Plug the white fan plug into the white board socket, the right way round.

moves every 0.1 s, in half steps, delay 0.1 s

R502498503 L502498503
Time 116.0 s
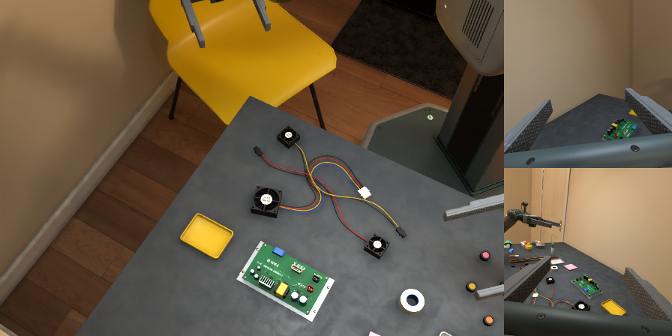C559 R479731465531507405405498469128e506787564 L573735347403507478478496597128e702784377

R509504499
R517512493503498501493
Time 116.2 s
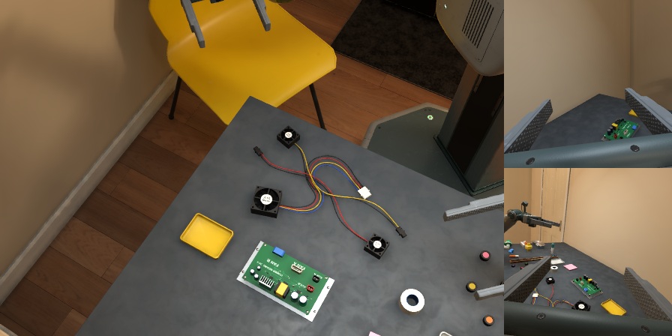C559 R479732465531507405405498469128e506787564 L573735347403507478478496597128e702784377

R536532478505496504500
R558552464508494504488
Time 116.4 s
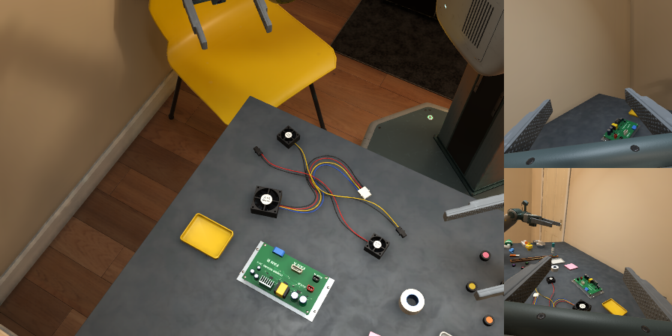C559 R481733464532508406405498468121e506788564 L573735347403507478478496597128e702785377

R575572450512492507500
R588582441513490505493
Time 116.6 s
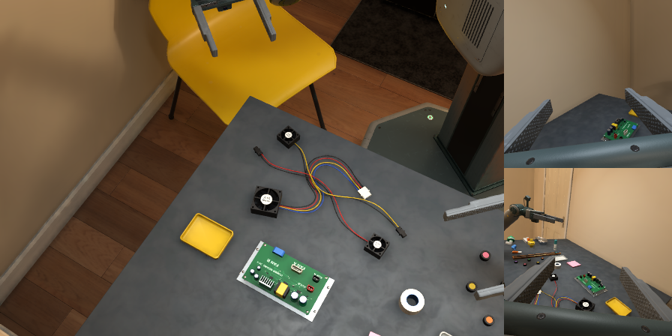C559 R487739460534512407406498466114e508791563 L573735347403507478478496597128e702785377

R594586439516488506500
R596590438516488506494
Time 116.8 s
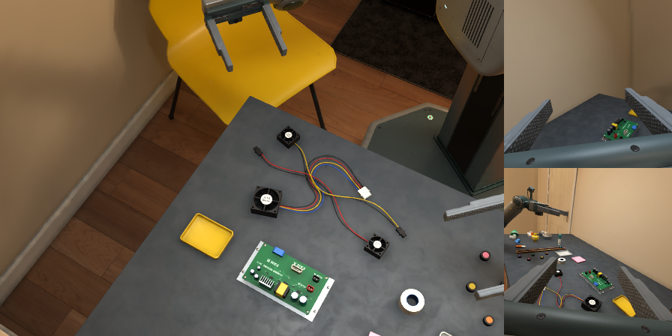C559 R494746454536516408407498463107e510794562 L573735347403507478478496597128e702785377

R597590437516488506500e529540468
R598592439516488506493e531540464
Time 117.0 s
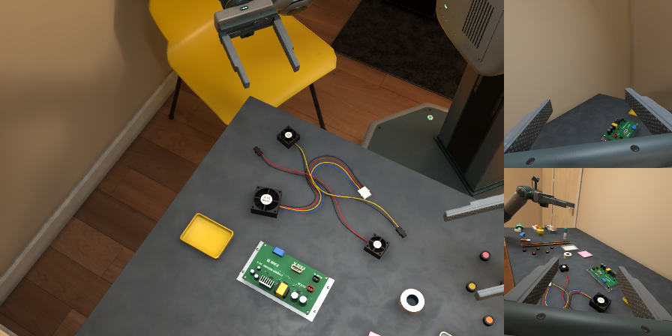C559 R501753449539521410408498460101e512797560 L573735347403507478478496597128e702785377

R600588437514488507500
R601586435516490509493
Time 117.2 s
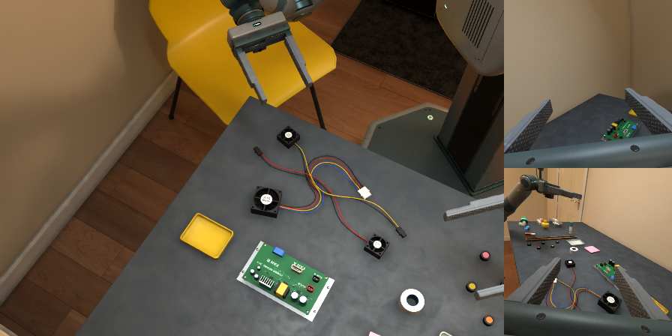C559 R509760444541525412410498457094e515801557 L573735347403507478478496597128e702784377

R602582434516490509500
R602580434517490508493
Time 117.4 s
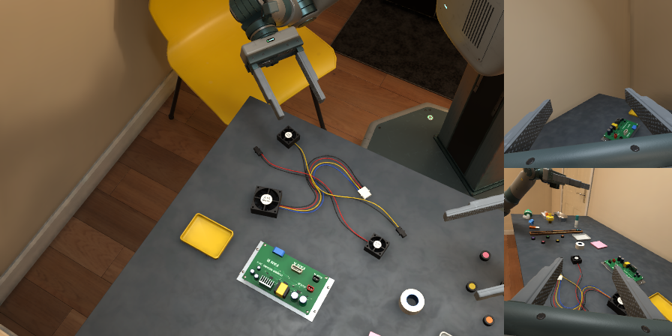C559 R517767439543530415411497455087e517803553 L573735347403507478478496597128e702784377

R602580434516488506500
R602578434516488506493
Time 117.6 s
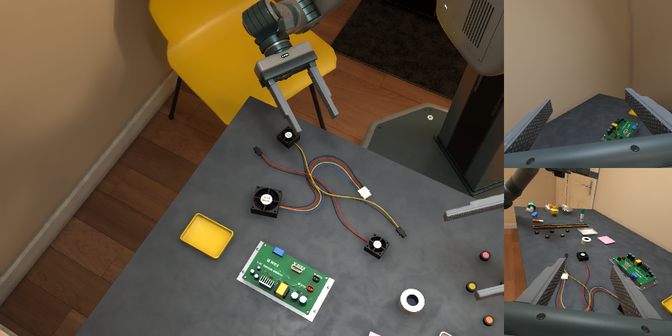C559 R525774433545534417412498452080e519805550 L573735347403507478478496597128e702784377

R602578434516488506500e532524440
R602578436514490507494
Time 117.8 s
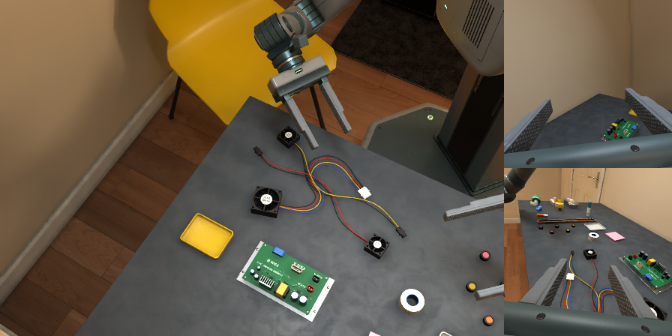C559 R533780428547539420414499449073e521806545 L573735347403507478478496597128e702784377

R589578445514490507500
R569576459512492507493
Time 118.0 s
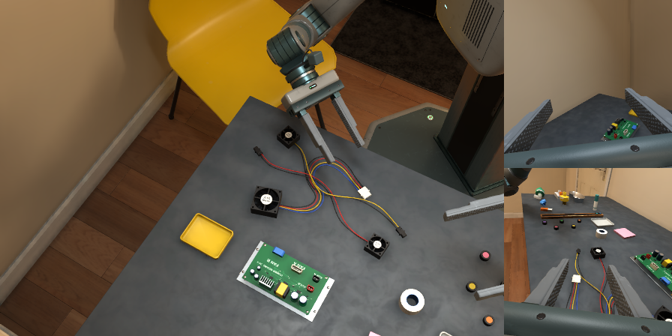C559 R541787423548543423416499446067e524808541 L573735347403507478478496597128e702784377

R545564474508494504500 L499496503
R524550489507496503500
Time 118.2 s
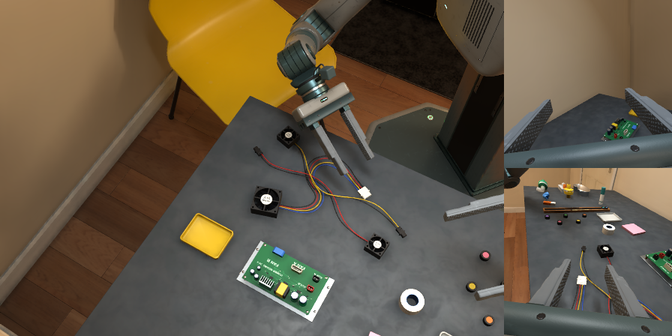C559 R545792420549545426417500445060e526810539 L573735347403507478478496597128e702784376

R512532497
R504516499
